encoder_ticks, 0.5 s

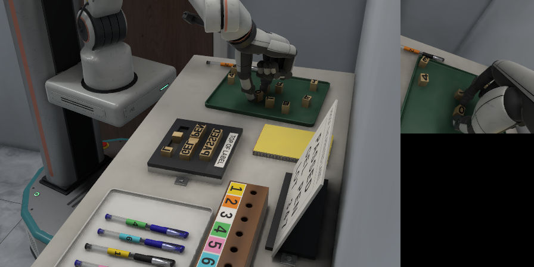R joints 21 19 94 15 93 -139, 588 -45 34, 2 8 -100, 25 97 9, 7, tips 28 44 177, 30 87 178, 7 57 90, -14 54 83, -30 54 78. Torso joints 295. Camera 1029 -981 598, -46 70 -55, 84 54 -2
2293,2267,3113,2219,3105,472,7,28,44,177,30,87,178,7,57,90,-14,54,83,-30,54,78,295

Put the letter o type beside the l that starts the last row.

2292,2266,3113,2219,3105,472,0,28,50,176,31,83,177,7,57,90,-14,54,83,-30,54,78,295
